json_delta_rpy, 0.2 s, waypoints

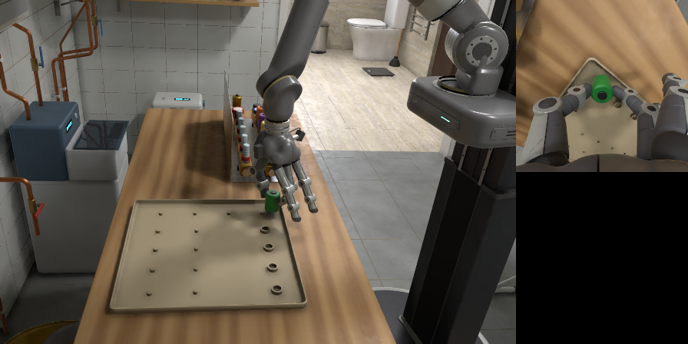R 526 -28 60, -2 3 -100, -45 89 3, 30, tips 0 -28 175, 30 107 170, 0 26 177, -30 107 170. Base. Camera 891 944 677, -28 -84 -47, -96 28 6

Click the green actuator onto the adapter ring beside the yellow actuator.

{"arm": {"position": {"x": -0.4, "y": -19.0, "z": 29.5}, "rotation": {"roll": 0.0, "pitch": 0.0, "yaw": 0.3}, "grip": 0.10, "thumb": {"thumb_x": 0.0, "thumb_y": 24.0, "thumb_z": -9.6}, "index": {"index_x": 0.0, "index_y": -5.7, "index_z": 3.3}, "middle": {"middle_x": 0.0, "middle_y": -37.0, "middle_z": -16.6}, "ring": {"ring_x": 0.0, "ring_y": -8.1, "ring_z": 5.1}}, "base": {"forward": -0.1, "left": 0.0, "turn_left": 0.0}}
